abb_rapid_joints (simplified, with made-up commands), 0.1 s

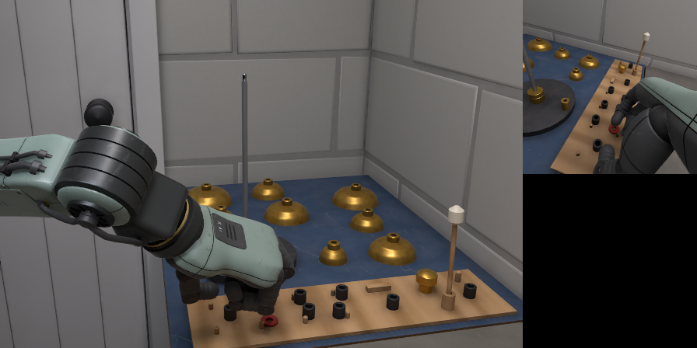R joints 41 7 93 40 -80 -27, 537 -173 47, 4 43 -90, 100 -8 0, 20, tips 22 29 128, 23 84 131, 8 52 89, -13 48 79. Torso joints 771. Base. Camera 410 -749 400, 26 91 -32, 96 -27 0
MoveAbsJ [40.5,6.7,92.9,39.6,-80.5,-27.1], v10, fine, tool0;
g_MoveTo 19.6;
Set_thumb [21.6,29.1,128.5];
Set_index [22.5,83.5,130.6];
Set_middle [8.1,52.1,89.4];
Set_ring [-13.2,48.5,79.3];
Set_torso [771.1];
Set_base [0.0,0.0,0.0];

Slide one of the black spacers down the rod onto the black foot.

MoveAbsJ [40.5,6.4,92.4,39.4,-79.9,-27.6], v60, fine, tool0;
g_MoveTo 19.7;
Set_thumb [21.7,29.1,128.4];
Set_middle [8.1,52.3,88.9];
Set_ring [-13.2,48.5,79.4];
